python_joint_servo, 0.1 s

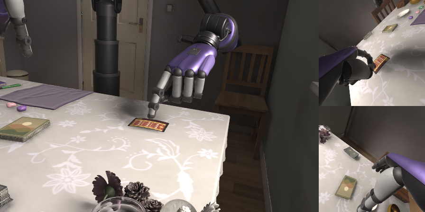R joints 46 -2 -51 96 4 -103 52, 747 79 963, 0 0 -100, 100 0 0, 168, tips 26 -18 216, 37 182 218, 7 183 219, -22 184 213, -49 181 180. L joints -31 30 20 131 43 -59 -10, 468 514 789, 11 -3 -99, -96 26 -11, 0, tips 58 -136 166, 50 -192 212, 9 -71 112, -17 -66 103, -38 -66 96. Torso joints 543. Camera 1281 697 1079, -91 -27 -32, -31 95 7
right.servo_j([0.806, -0.039, -0.892, 1.681, 0.078, -1.790, 0.909])
right.gripper.move(0.168)
right.move_thumb(0.026, -0.018, 0.216)
right.move_index(0.037, 0.182, 0.218)
right.move_middle(0.007, 0.183, 0.219)
right.move_ring(-0.022, 0.184, 0.213)
right.move_little(-0.049, 0.181, 0.180)
left.servo_j([-0.544, 0.523, 0.353, 2.295, 0.755, -1.027, -0.173])
left.gripper.move(0.000)
left.move_thumb(0.058, -0.136, 0.166)
left.move_index(0.050, -0.192, 0.212)
left.move_middle(0.009, -0.071, 0.112)
left.move_ring(-0.017, -0.066, 0.103)
left.move_little(-0.038, -0.066, 0.096)
torso.move(0.543)

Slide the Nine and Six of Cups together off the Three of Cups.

right.servo_j([0.806, -0.039, -0.892, 1.680, 0.078, -1.790, 0.909])
left.servo_j([-0.546, 0.496, 0.325, 2.265, 0.739, -0.973, -0.204])
left.move_middle(0.009, -0.070, 0.112)
